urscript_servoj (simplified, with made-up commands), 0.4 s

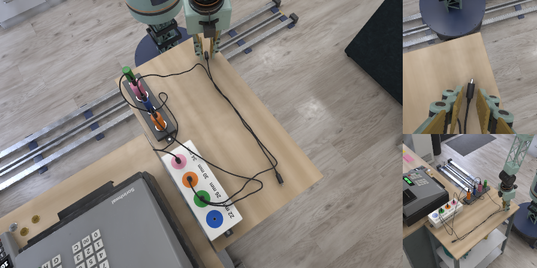R joints 7 37 128 6 22 12, 574 -48 39, -12 6 -99, 41 91 0, 27. Torso joints 154. Camera 1031 -327 705, -30 14 -94, 54 84 -4
servoj([0.1136, 0.6376, 2.2423, 0.1113, 0.3893, 0.2010])
rq_move(216)
set_torso([0.154])

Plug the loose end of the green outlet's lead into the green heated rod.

servoj([0.1144, 0.6627, 2.2456, 0.1216, 0.3605, 0.2067])
